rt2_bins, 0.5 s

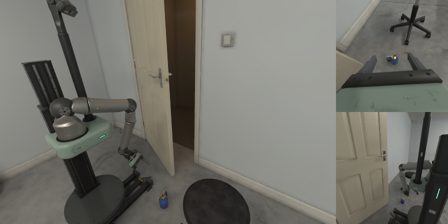R 228 329 388, 72 28 -63, 36 -93 0, 89. Base. Camera 969 -214 1269, -60 68 -42, 77 63 -6

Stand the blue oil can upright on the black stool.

0 128 128 94 128 128 128 49 128 128 128
